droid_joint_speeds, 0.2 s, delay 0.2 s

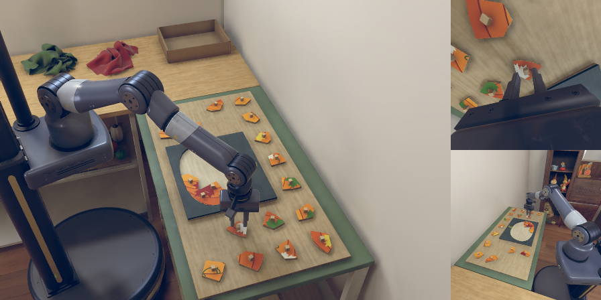R joints 62 74 36 0 70 61, 368 -570 856, 0 0 -100, -84 54 0, 27. Torso joints 540. Base. Camera -106 -1264 1915, 39 63 -67, 85 -53 0

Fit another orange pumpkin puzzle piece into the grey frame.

[0.00, 0.11, -0.06, 0.00, -0.06, 0.00, 0.76, 0.000, 0.000, 0.000, 0.00]
